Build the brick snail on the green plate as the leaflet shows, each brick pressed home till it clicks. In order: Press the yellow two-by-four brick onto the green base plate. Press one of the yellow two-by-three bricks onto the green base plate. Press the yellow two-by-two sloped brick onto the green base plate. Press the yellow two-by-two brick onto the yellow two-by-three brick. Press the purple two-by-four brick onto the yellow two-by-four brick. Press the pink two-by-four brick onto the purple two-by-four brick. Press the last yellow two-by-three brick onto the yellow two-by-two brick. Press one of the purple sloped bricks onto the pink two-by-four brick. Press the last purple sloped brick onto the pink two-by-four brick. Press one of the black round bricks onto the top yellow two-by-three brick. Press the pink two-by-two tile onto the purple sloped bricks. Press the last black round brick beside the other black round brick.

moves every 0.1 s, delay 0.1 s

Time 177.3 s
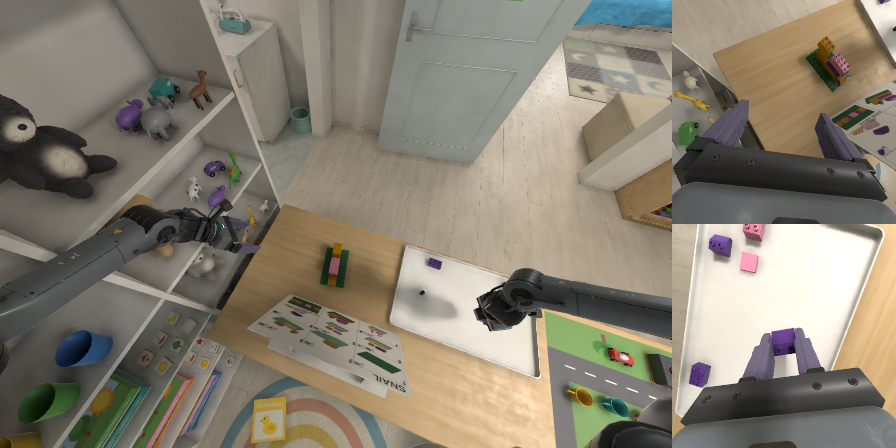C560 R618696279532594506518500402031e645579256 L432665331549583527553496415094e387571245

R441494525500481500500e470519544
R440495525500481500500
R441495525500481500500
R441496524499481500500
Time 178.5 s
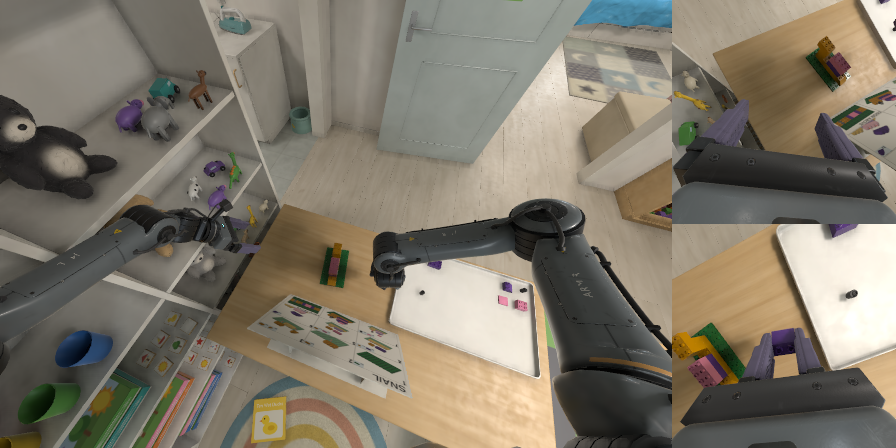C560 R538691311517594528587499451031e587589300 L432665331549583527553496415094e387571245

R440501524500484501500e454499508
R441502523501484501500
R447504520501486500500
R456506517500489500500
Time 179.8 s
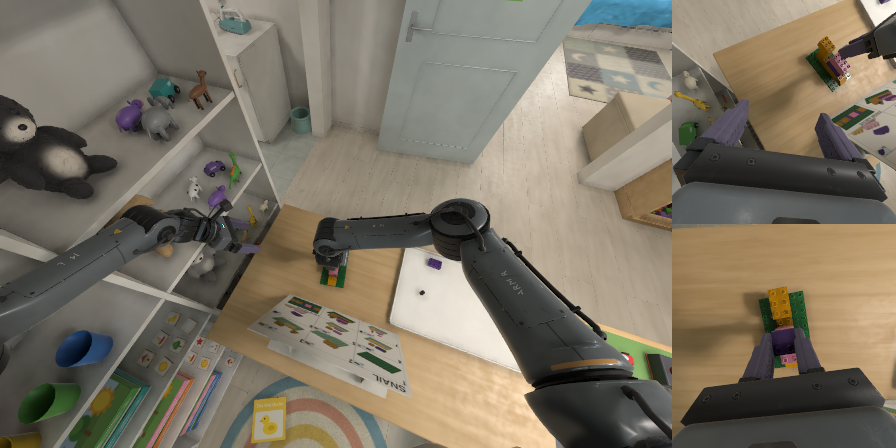C560 R500696326506594532598500483031e560592301 L432665331549583527553496415094e387571245

R500508499
R501509499
R500508500
R500507500
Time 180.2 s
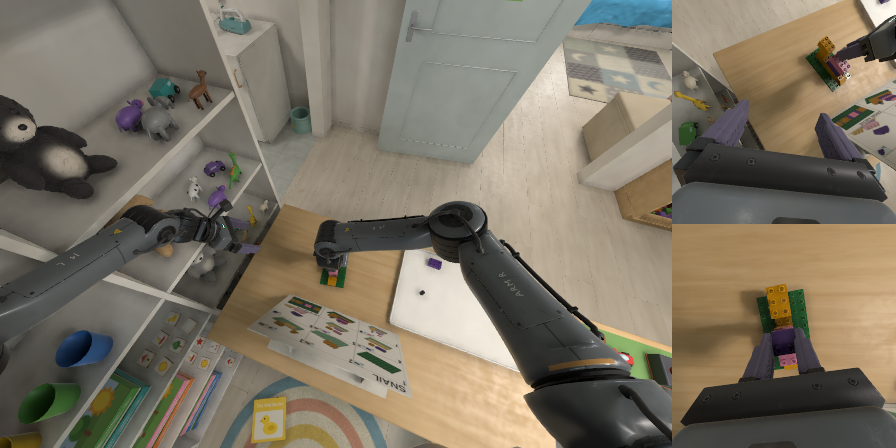C560 R500699326505594532599500483031e559594300 L432665331549583527553496415094e387571245

R500506500
R500504500
R499502500
R499501500
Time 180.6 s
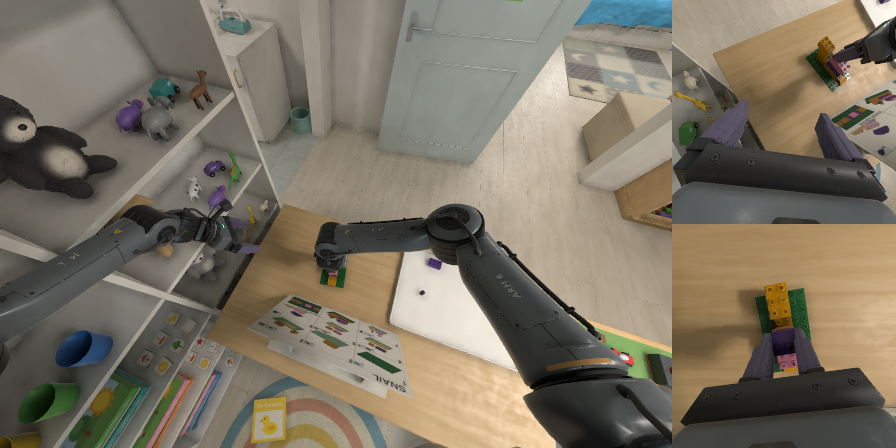C560 R500701326505594532599500483031e559595299 L432665331549583527553496415094e387571245

hold
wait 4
R501501500
hold
R500502500
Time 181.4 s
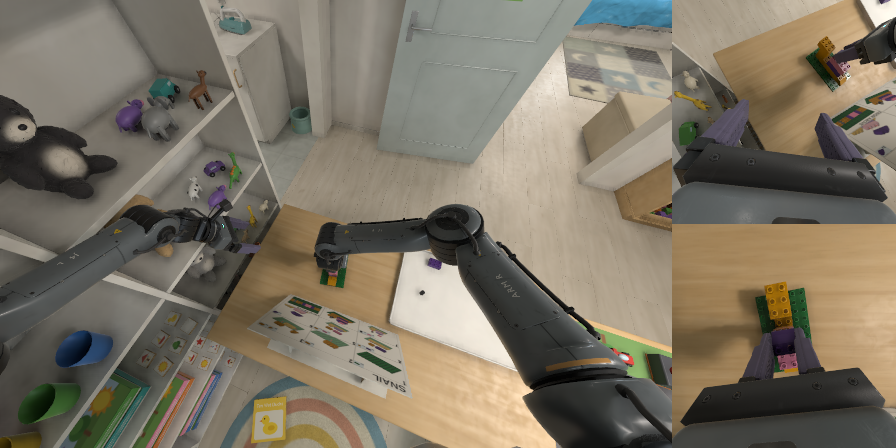C560 R500701326505594532599500484031e559596299 L432665331549583527553496415094e387571245

R500502500
R500503500
R500504500
R500506499
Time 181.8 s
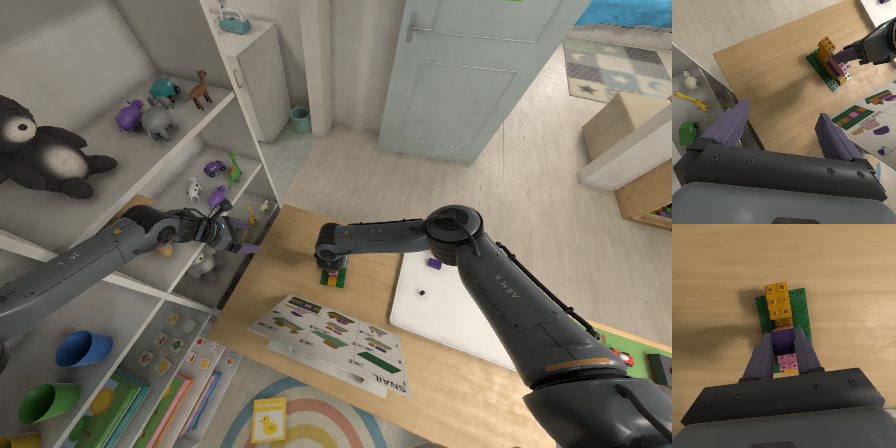C560 R500702326505594532599500484031e559596299 L432665331549583527553496415094e387571245

R500507499
R501507499
R501507499
R501508498
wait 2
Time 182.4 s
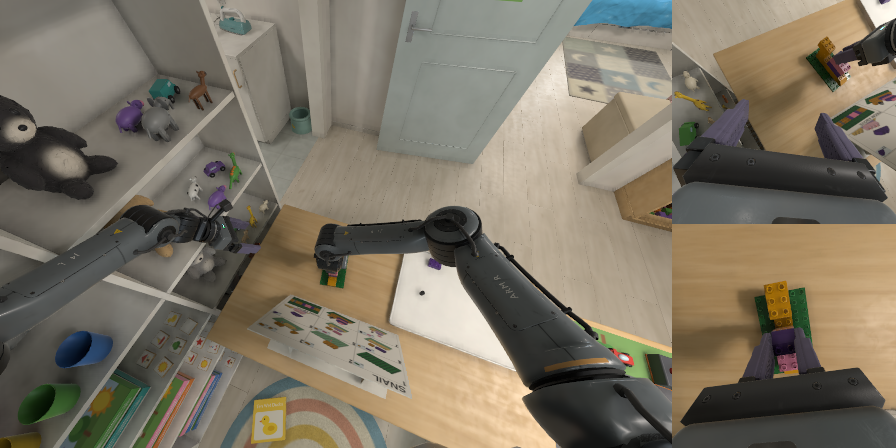C560 R500703326506594533599500484031e558597299 L432665332549583527553497415094e387571244

R500500499
R500501499500500500510
hold
R500501501
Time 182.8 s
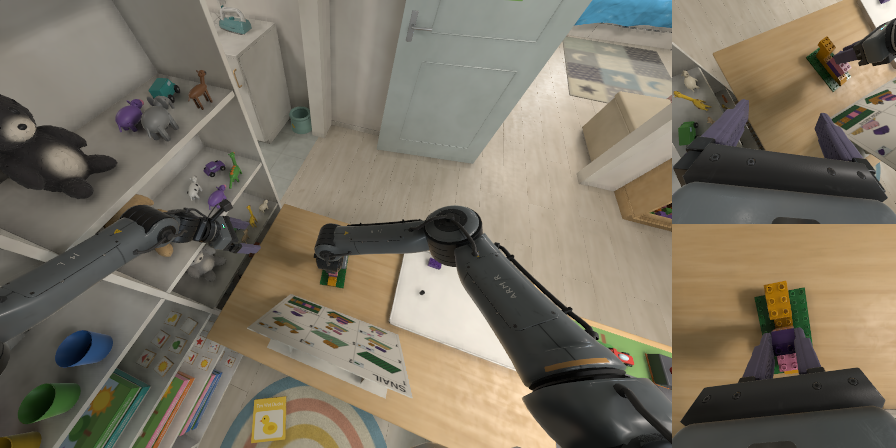C560 R500702326506594533599500484031e558596299 L432665331549583527553496415094e387571245

hold
hold
hold
R501487500500500500504
R505476500500499500500
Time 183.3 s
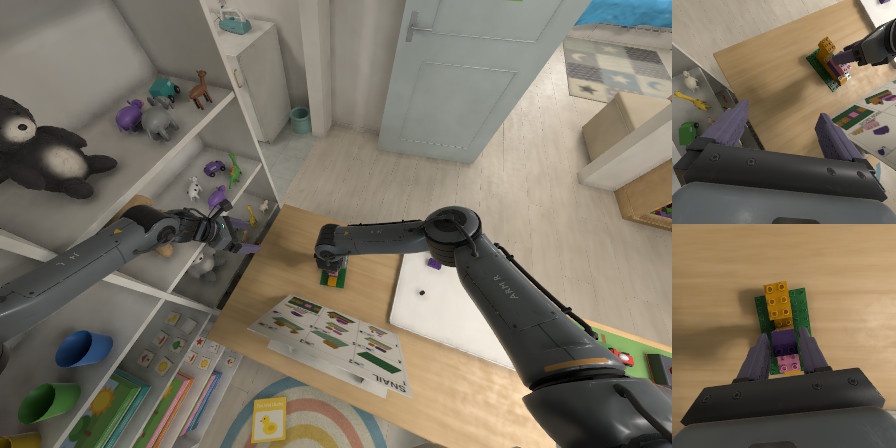C560 R500702326506594532599500484045e559596299 L431664331549583527553496415094e387571245

R523478498499495500500
R544487494498491500500
R559494492497488500500
R563496492496487500500
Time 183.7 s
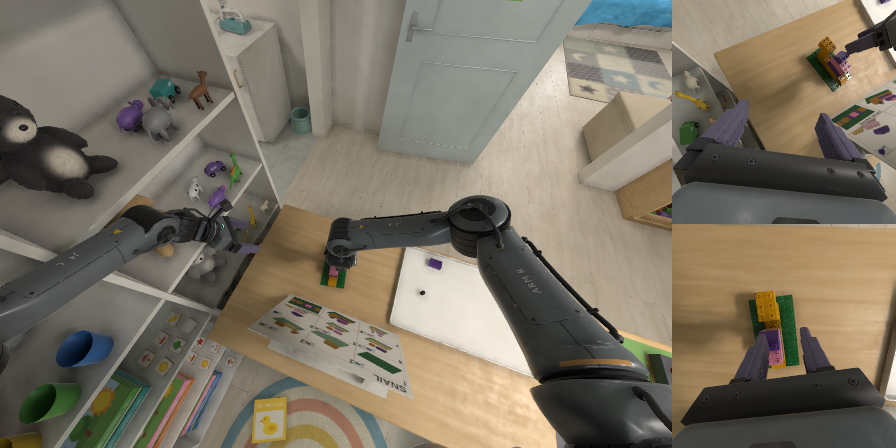C560 R513694324502595531600500493045e579589301 L432665331549583527553496415094e387571244

R564498492496486500500e568482488
R564499492496484500500e565481482
R564501491496484500500e562483476
R564501491496484500500
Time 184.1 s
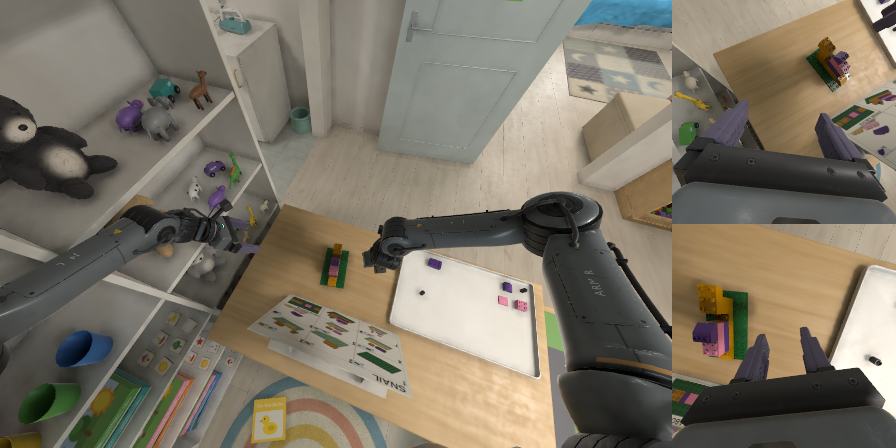C560 R541693321496597526599500516045e608581294 L432665331549583527553496415094e387571244

R564501490496483499500
R564502490496482499500
R564503491496482498500e542495462
R564502492496482498500
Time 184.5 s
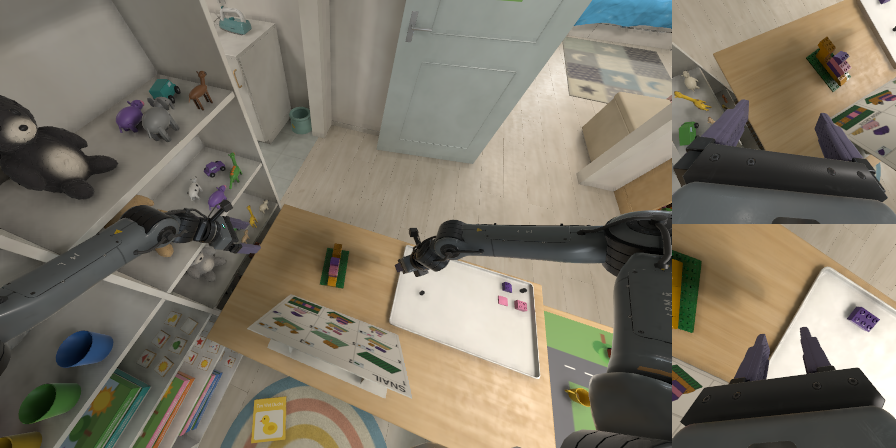C560 R570694317492598518591500541045e630577278 L431665331549583527553496415094e387571244

R564503491496482498500
R565503492496483498500
R565504491496483497500
R565505491497482497500
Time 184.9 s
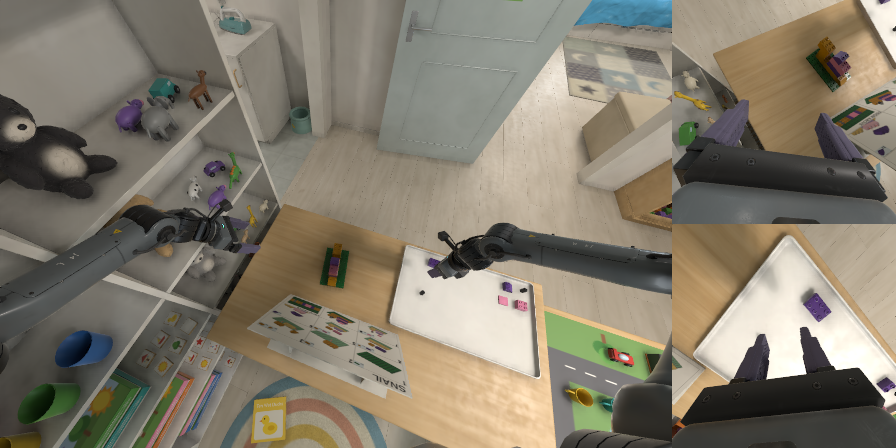C560 R598695313491599510578500563045e641574264 L432664331549583527553496415094e387571244

R565505491497482497500
R565506491497483497500
R565507492498484497500
R566507492498484496500
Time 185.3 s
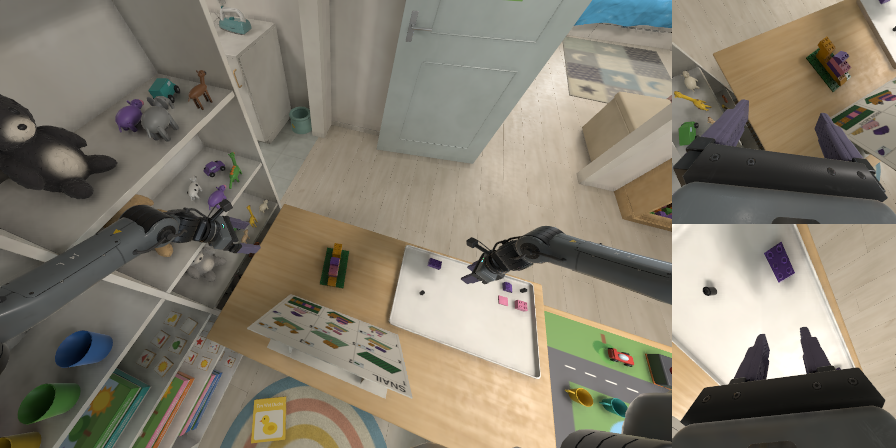C560 R627697310494600504558500581045e645574257 L431664331549583527553496415094e387571244

R565508492498485496500
R563510492498486497500
R556512493499488497500
R548513495500490497500
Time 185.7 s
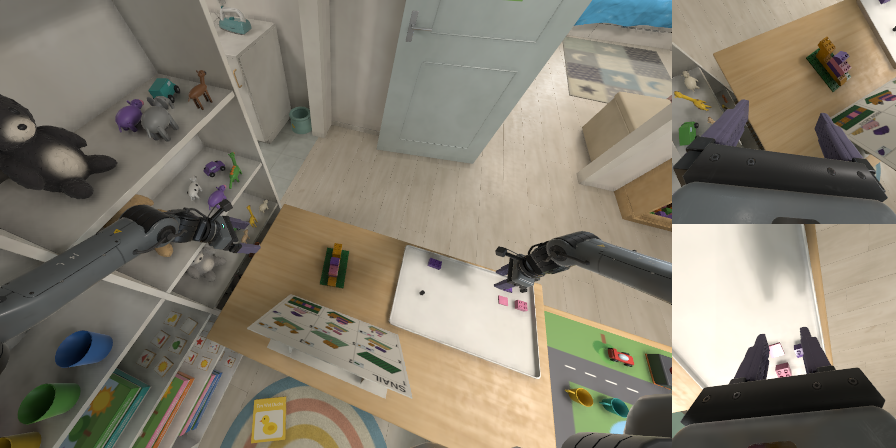C560 R655701306498600500539501592045e645576257 L432664331549583527553496415094e387571244

R533513496500493498500
R519512498500496499500
R508508499
R503504500
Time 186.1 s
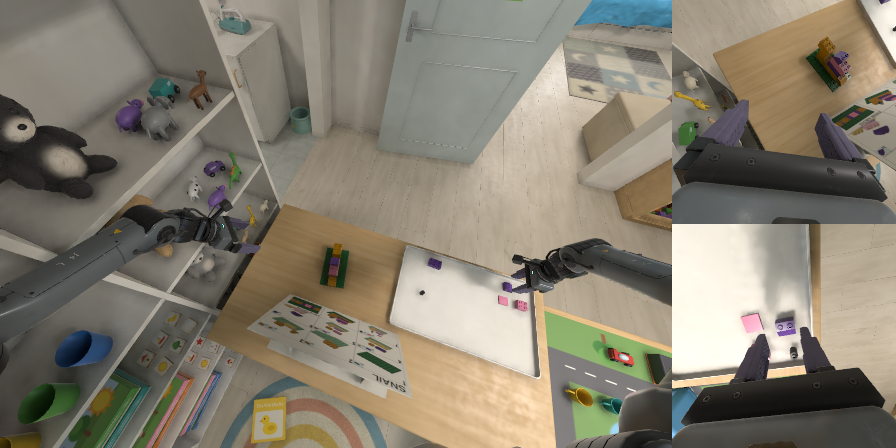C560 R668707305500600500530500595045e642580261 L431664331549583527553496415094e387571244

hold
hold
R499500500
hold
R500501500
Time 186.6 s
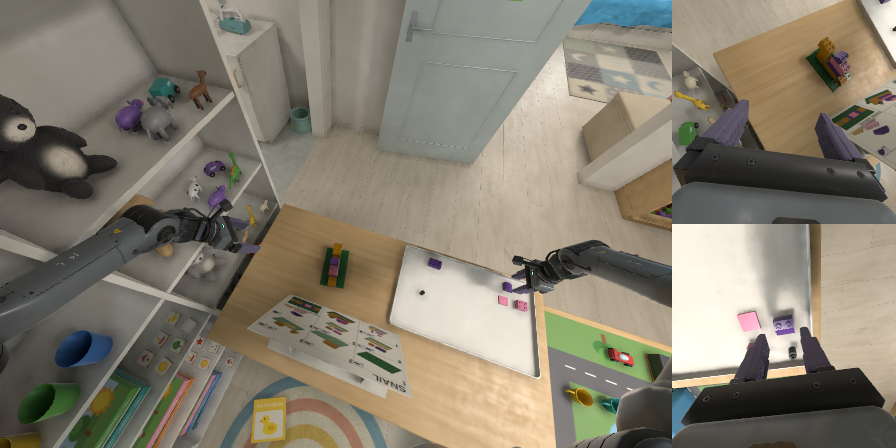C560 R668707305500600500530500595045e642580261 L432664331549583527553496415094e387571245

R500508500
R500515501
R499520501
R500521500
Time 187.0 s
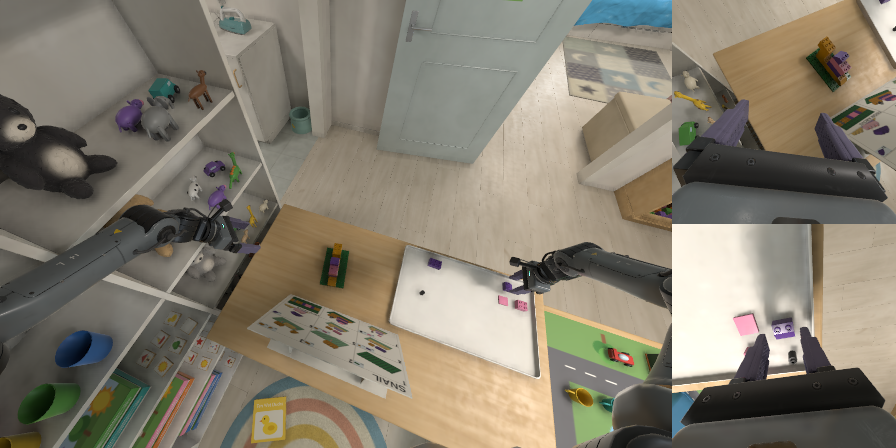C560 R668713305500600500530500595045e639584264 L431664331549583527553496415094e387571245

R500517500
R500512500
R500506501
R500502500
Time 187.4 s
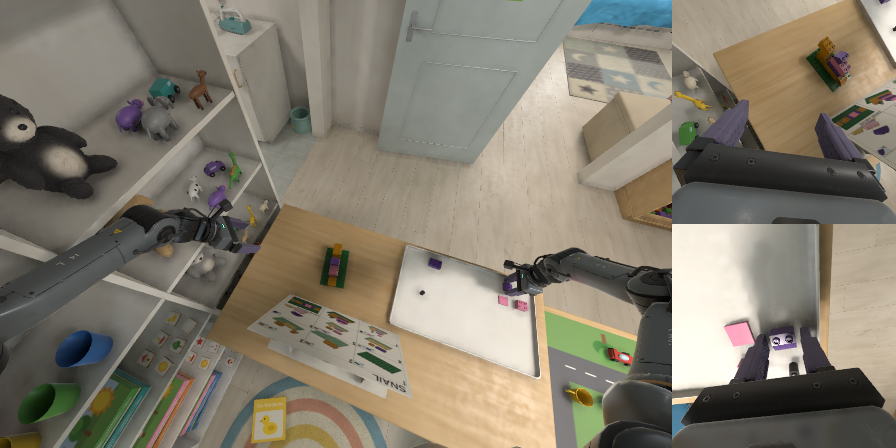C560 R668719305500600500531500595045e636589266 L432664331549583527553496415094e387571245

R500500500
hold
R500500500500499500460
R500500500500499500460
R500500500500500500460
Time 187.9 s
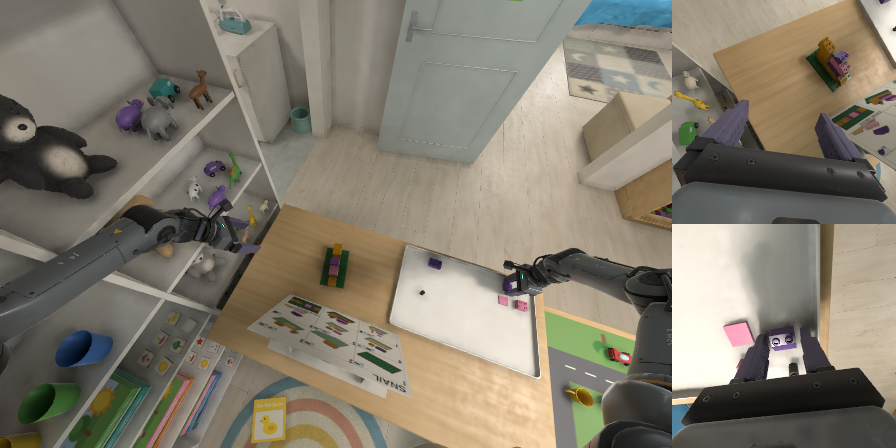C560 R668719305500600500530500595045e636589266 L432664331549583527553496415094e387571245

hold
R500500500500500500460
R500500500500500500469
hold
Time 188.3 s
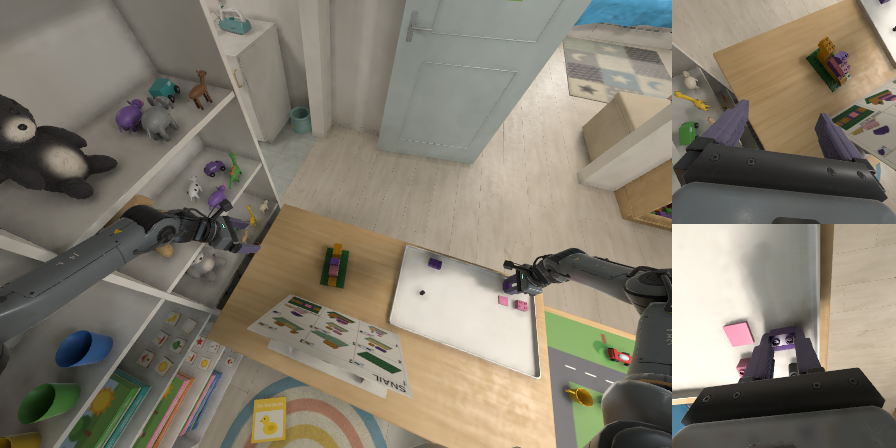C560 R668719305500600500530500595031e636589266 L432664331549583527553496415094e387571245

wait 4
R500488500
R498476500500501500500
R487470501500504500500e517477483
R470470502499507500500
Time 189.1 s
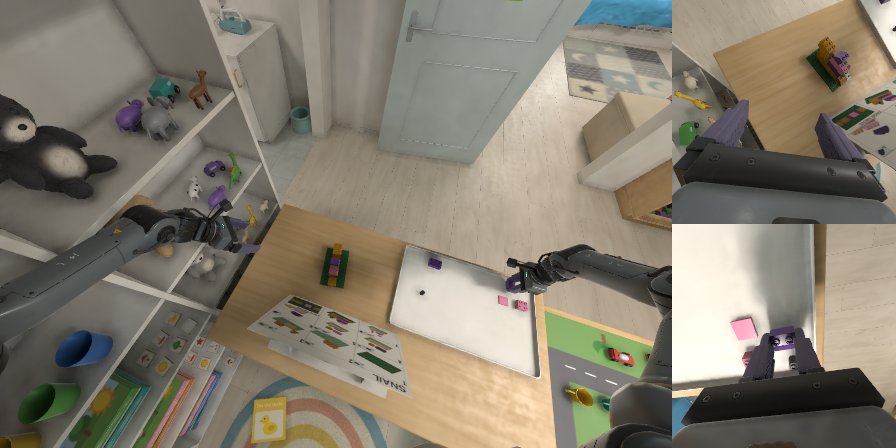C560 R666710305500600500533499595031e641582262 L432664331549583527553496415094e387571245

R454475503499510500500
R444481505500513501500
R439486505500514501500
R439488504500514500500
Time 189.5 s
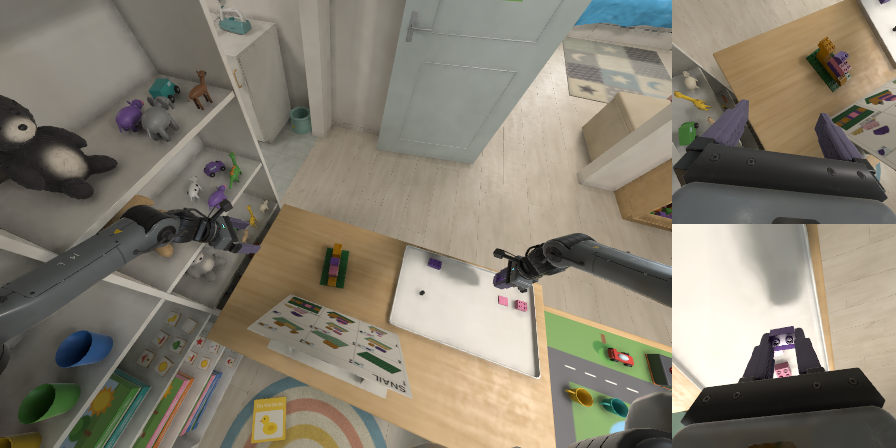C560 R643701307500600500549500587031e645576256 L432665331549583527553496415094e387571245

R439490505500515500500
R438492505499515500500
R438493505499515500500
R438493505500516500500e487504522
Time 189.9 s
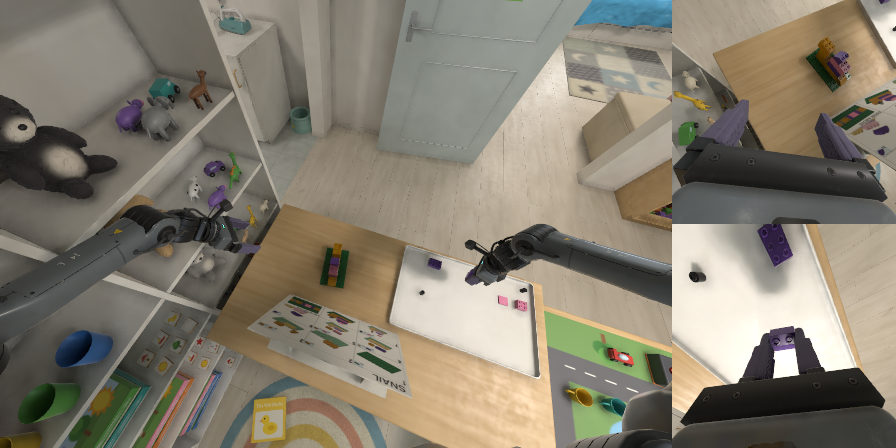C560 R616697309500600500567500574031e642577261 L431665331549583527553496415094e387571245

R439494504500517500500e484504525
R438494505500517501500e480506528
R438495505500516501500
R438496505500516500500
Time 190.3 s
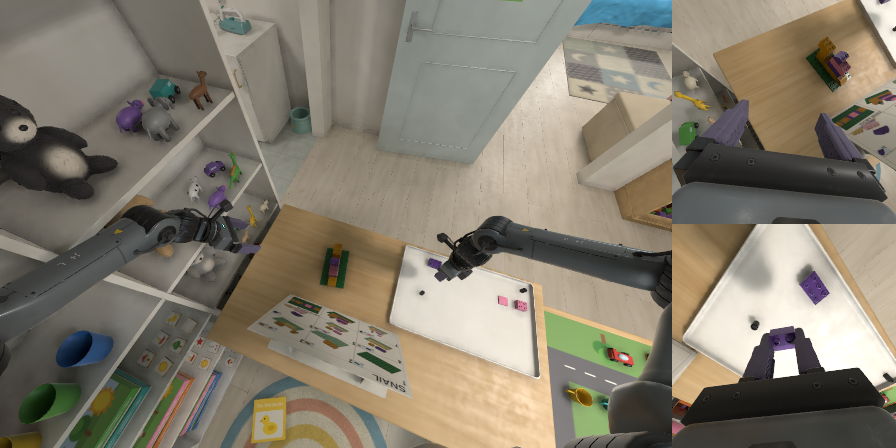C560 R589695311500600500584500555031e634580273 L432665331549583527553496415094e387571245

R439496504500517500500
R438496504500517500500
R438497504500516500500e460512531
R438498505500516500500e456510530
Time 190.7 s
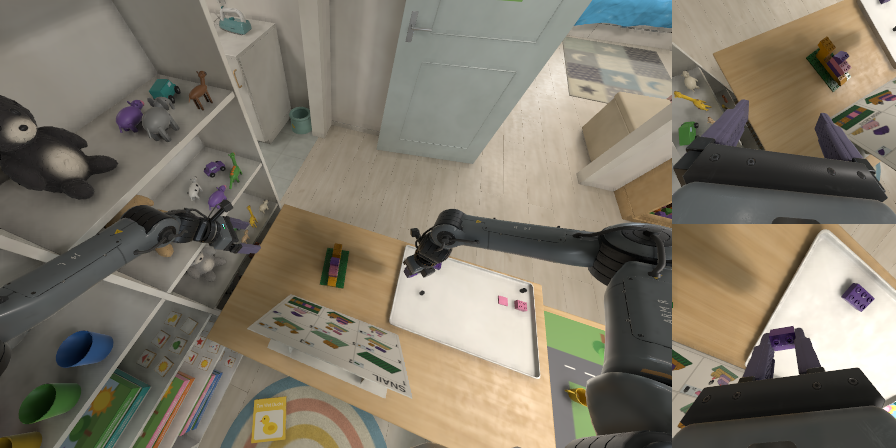C560 R561693312500600500595500532031e619585286 L432665331549583527553496415094e387571245

R439498505500516500500e453511527
R438499505500516500500e449509525
R438500505500515500500e447508522
R438500505500515500500e445509517
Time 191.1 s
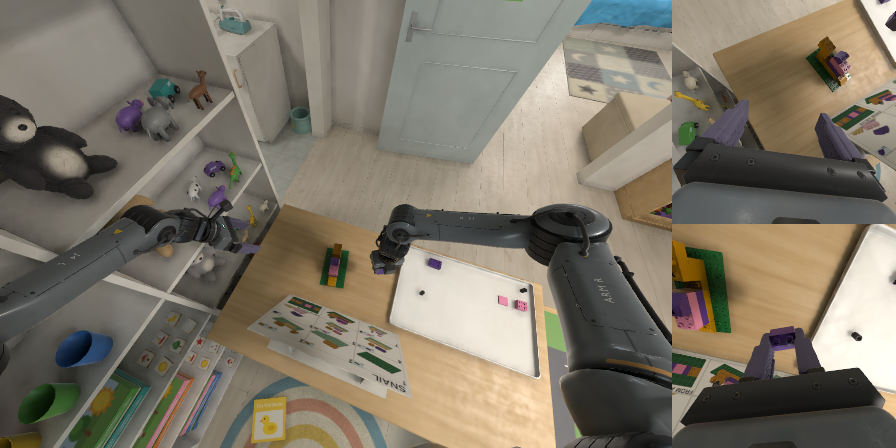C560 R534692314500600500600500509031e597589297 L432665331549583527553496415094e387571245

R439501505500514500500e445510512
R440503504500513500500
R446505504500511500500
R455506503501509500500
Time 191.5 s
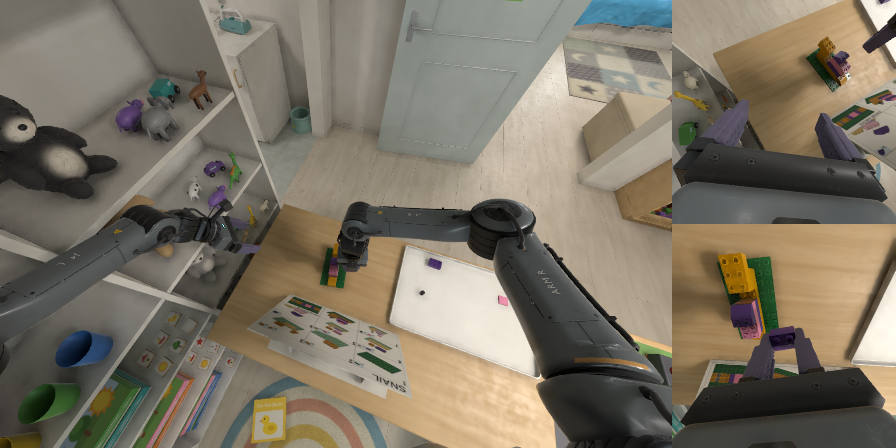C560 R508694316500600499599500489031e572593301 L431665331549583527553496415094e387571245

R469507502501506500500
R481507501
R491505501500501500500
R497503501
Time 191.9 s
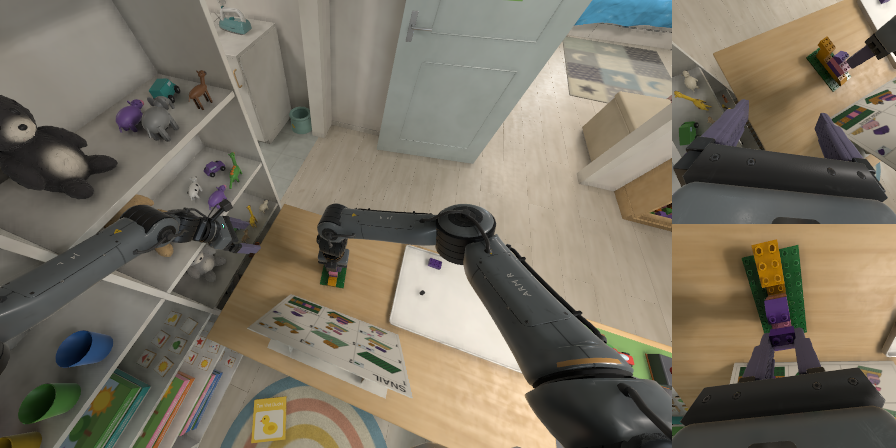C560 R498696316500600500599500483031e562596300 L432665331549583527553496415094e387571245

hold
hold
R500500499
hold
R500501500
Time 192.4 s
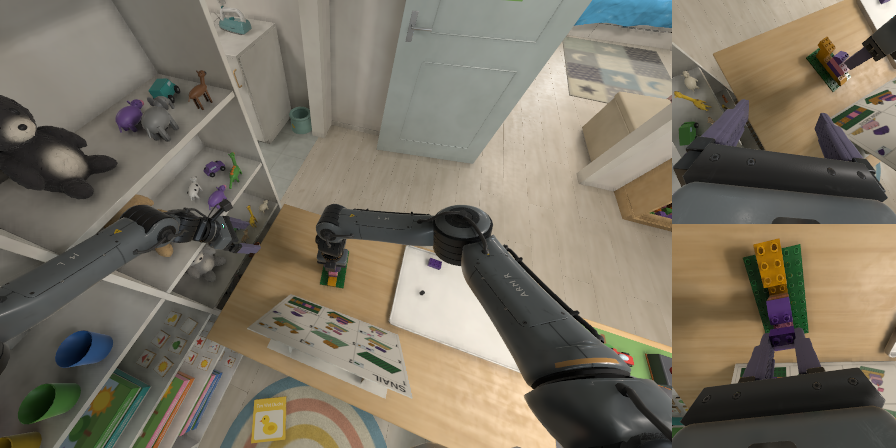C560 R498697317500600500599500483031e562596300 L432665331549583527553496415094e387571245

R500504500
R500507499
R500508499
R500509501
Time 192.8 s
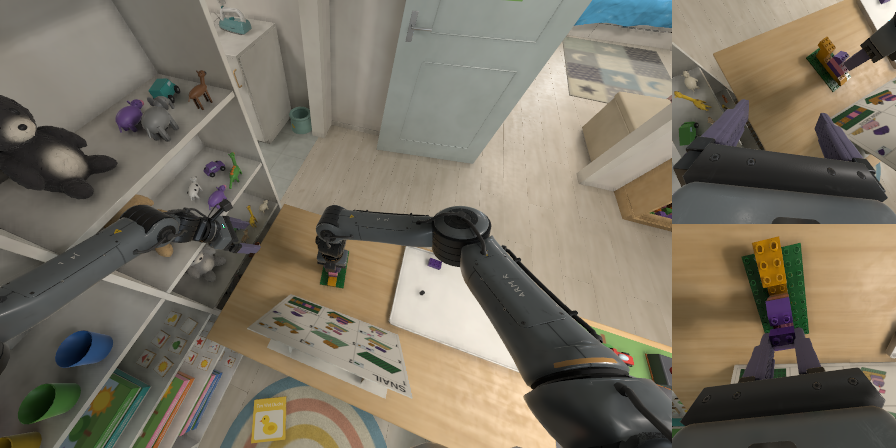C560 R498699316501600500599499483031e561598299 L432665331549583527553496415094e387571244

R500508502
R500505501
R501503501
R501502501
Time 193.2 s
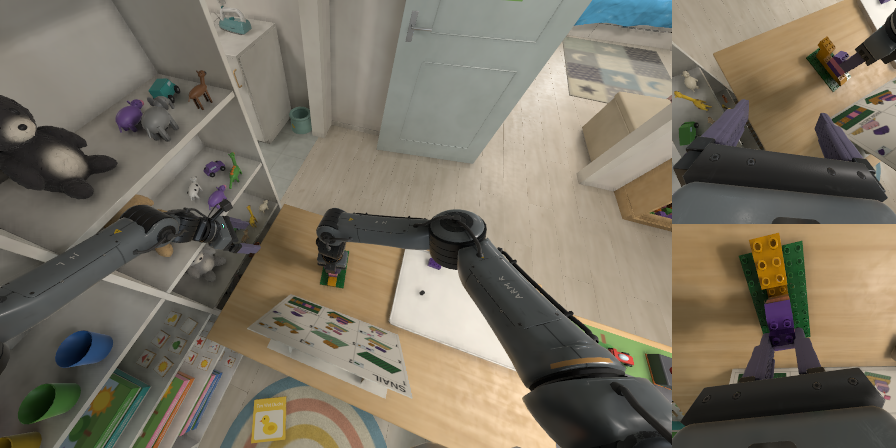C560 R498702317500600500599500483031e560599298 L432665331549583527553496415094e387571245

hold
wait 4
R500501500
hold
R500501500
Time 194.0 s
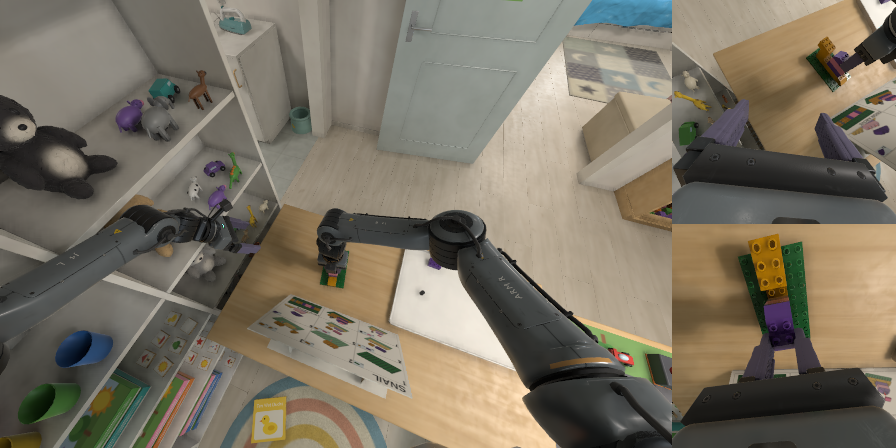C560 R498702317500600500599500483031e560599298 L432665331549583527553496415094e387571245

R500502500
R500502500
R500502500
R500504500
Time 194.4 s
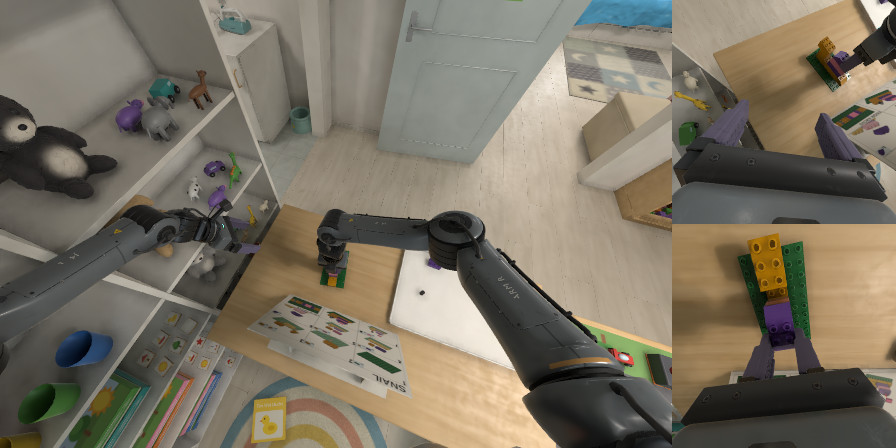C560 R498703317500600500599500483031e560599298 L432665331549583527553496415094e387571245

R500506500
R500508500
R500508500
R501507499
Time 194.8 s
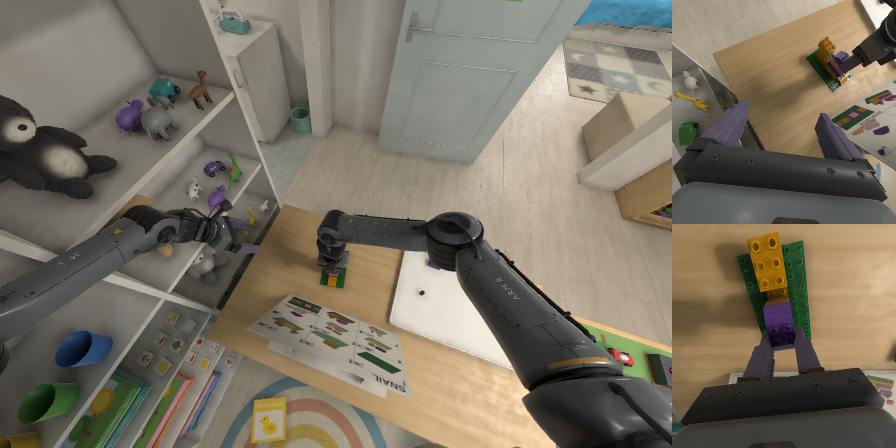C560 R498704317500600500599500483031e560600298 L432665331549583527553496415094e387571245

R501508499
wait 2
R500500499
R500500500500500500510
hold
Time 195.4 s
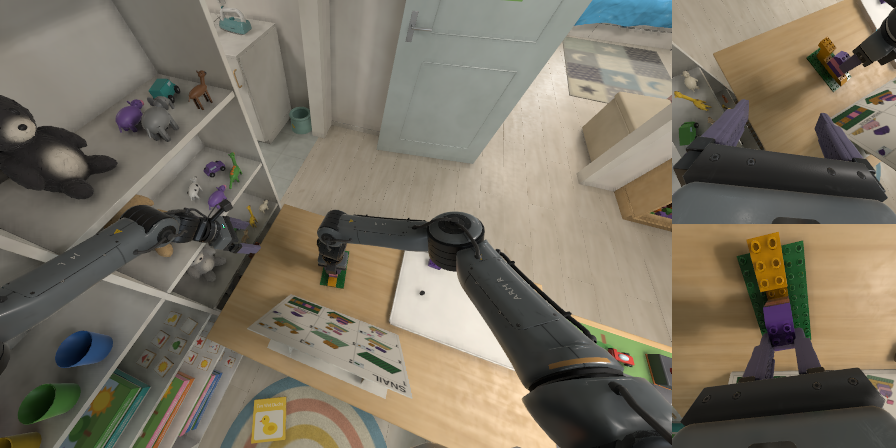C560 R498704317500600500599500483031e560600298 L432665331549583527553496415094e387571244

hold
hold
hold
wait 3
R500488500
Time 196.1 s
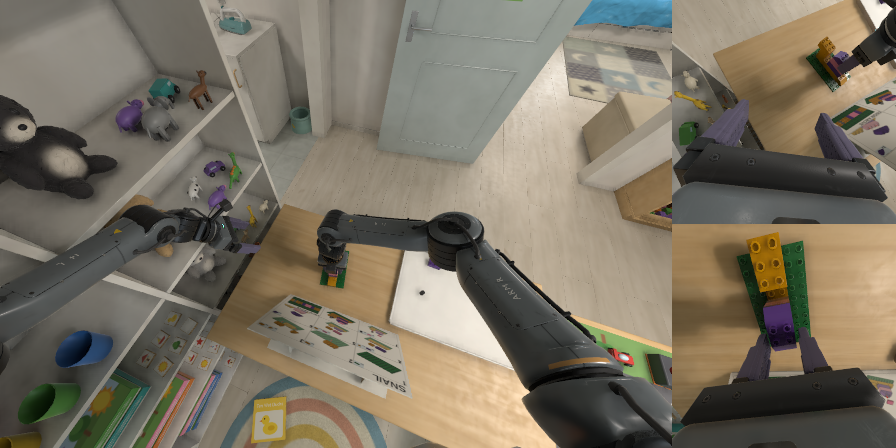C560 R498704317500600500599500483041e560600298 L432664331549583527553496415094e387571245

R503478499501499500488
R520478497502493500500
R538484493503486500500
R553490490504480500500
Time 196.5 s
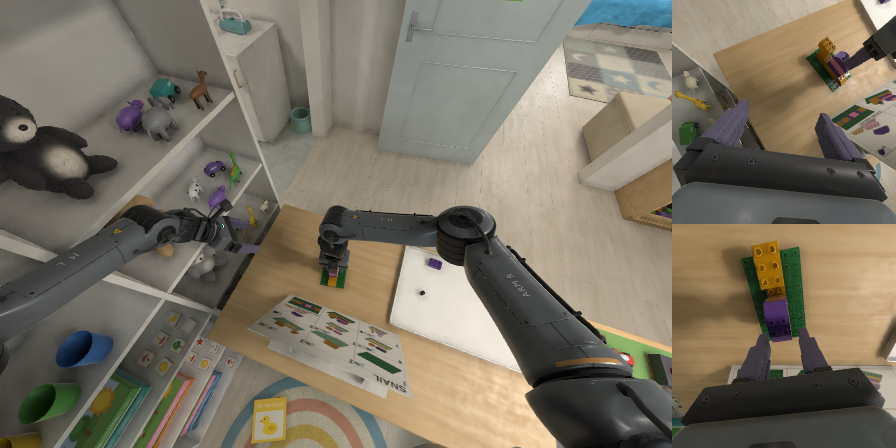C560 R504696316500600502600500491041e572595300 L431664331549583527553497415094e387571244

R558495488505476500500
R559499488506474501500
R559501488506473502500
R559502487506473502500e565485476
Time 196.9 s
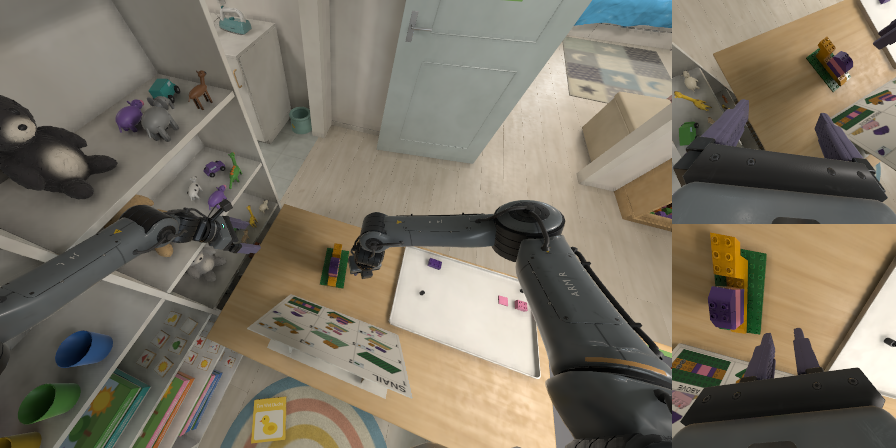C560 R529694311497599510596500527029e600589296 L431664331549583527553496415094e387571244

R559504487506472503500e565484468
R558505488505472504500
R558507487505472504500
R557509487504473504500
